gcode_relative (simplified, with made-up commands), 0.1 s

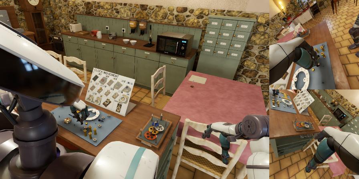R 495 -455 252, 0 0 -100, 87 50 -1, 119, tips 21 -14 152, 30 130 154, 6 130 155. L 589 327 112, 1 0 -100, -10 100 0, 3, tips 21 -46 153, 34 -70 154, 9 -69 154. Base. Camera -108 -245 837, 83 25 -50, 30 -95 3

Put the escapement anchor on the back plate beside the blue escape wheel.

T2 G91 G1 X8.1 Y-18.1 Z7.6 A0.0 B0.3 C0.5 S0.0
